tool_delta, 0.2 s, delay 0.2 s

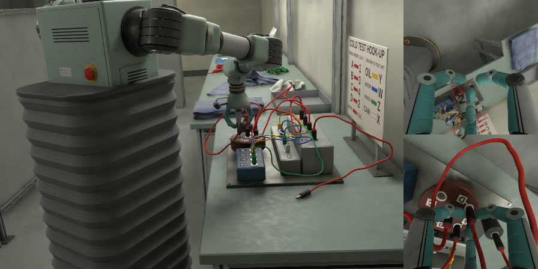R 108 469 1560, 1 100 9, 8 -9 99, 22, tips 0 -20 133, 16 9 132, -16 9 132. L -253 150 1715, 12 97 23, -7 -22 97, 22, tips 0 19 133, 16 -9 133, -17 -10 133. Base. Camera 561, -2 29 96, 100 8 0

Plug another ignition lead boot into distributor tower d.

R500501499503500500494t500504500i497498500m503498500 L500500500500500500501i500500500m500500500 B500500500
